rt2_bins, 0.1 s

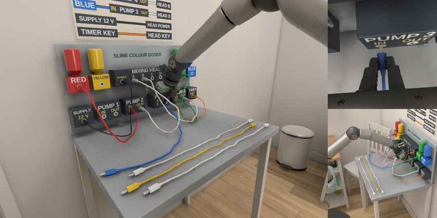R 771 -55 79, 53 0 -85, -1 -100 0, 14. Camera 127 422 287, 76 -58 -28, -61 -79 -4

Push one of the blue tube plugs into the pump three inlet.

0 133 128 127 128 128 128 254
